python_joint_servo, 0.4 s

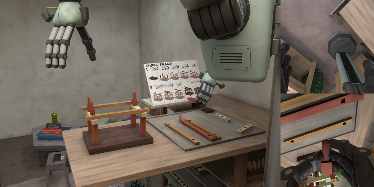R joints 39 114 -88 125 -21 15 -28, 278 -429 192, 28 43 -86, -64 75 17, 6, tips 0 -14 145, 23 11 147, 0 9 147, -23 13 147. L joints -15 138 28 121 -67 41 -122, 429 315 486, 0 0 -100, 0 -100 0, 126, tips 0 76 145, 23 -74 147, 0 -74 147, -23 -74 147. Torso joints 926. Base. Camera -62 863 559, 46 -86 -24, -89 -46 -3
right.servo_j([0.675, 1.983, -1.529, 2.178, -0.365, 0.268, -0.497])
right.gripper.move(0.006)
right.move_thumb(0.000, -0.014, 0.145)
right.move_index(0.023, 0.011, 0.147)
right.move_middle(0.000, 0.009, 0.147)
right.move_ring(-0.023, 0.013, 0.147)
left.servo_j([-0.265, 2.404, 0.495, 2.110, -1.164, 0.713, -2.122])
left.gripper.move(0.126)
left.move_thumb(0.000, 0.076, 0.145)
left.move_index(0.023, -0.074, 0.147)
left.move_middle(0.000, -0.074, 0.147)
left.move_ring(-0.023, -0.074, 0.147)
torso.move(0.926)
base.move(0.000, 0.000, 0.000)

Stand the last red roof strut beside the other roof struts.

right.servo_j([0.758, 1.961, -1.602, 2.174, -0.244, 0.333, 0.058])
right.gripper.move(0.000)
right.move_thumb(0.000, 0.008, 0.133)
right.move_index(0.023, -0.002, 0.142)
right.move_middle(0.000, -0.003, 0.142)
right.move_ring(-0.023, -0.002, 0.141)
